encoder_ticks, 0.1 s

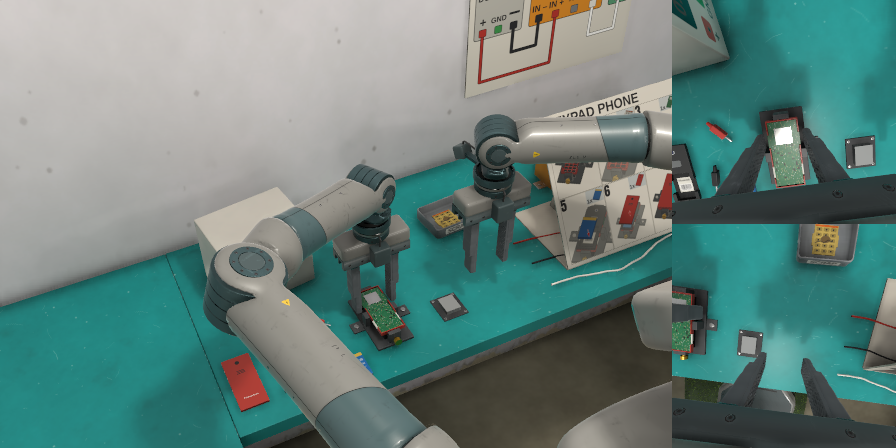R joints 100 22 -96 89 -81 88 -118, 644 -75 94, 0 0 -100, 7 -100 0, 56. L joints 102 25 -109 84 102 -78 61, 682 132 35, 0 0 -100, 8 -100 0, 59. Torso joints 570. Camera -277 481 1097, 73 -22 -65, -33 -94 -6
3189,2301,960,3060,1132,3052,707,56,3206,2328,812,3002,3211,1164,2739,59,570

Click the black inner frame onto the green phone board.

3189,2301,960,3060,1132,3052,708,56,3220,2335,819,3008,3220,1151,2738,59,570
